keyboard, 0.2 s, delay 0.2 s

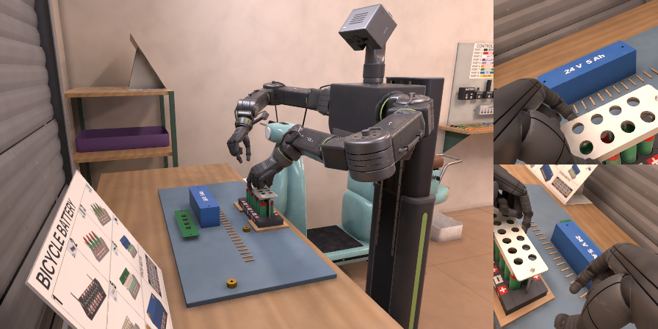R -11 305 1217, 23 95 -21, -66 0 -75, 15, tips 13 20 104, 13 59 105, 5 37 62, -8 34 55, -18 33 50. L 35 353 1055, -11 92 39, 96 -1 30, 28, tips 12 -11 105, 12 -65 105, 5 -37 53, -9 -36 47, -18 -35 43. Base. Camera 461, 0 26 97, 100 1 0

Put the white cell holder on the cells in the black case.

R> a33 f11 s36 i3 e7 j3 z30 thumb 0 -4 0 index 0 4 0 L> f8 q1 x15 thumb -1 14 3 index -2 -14 4
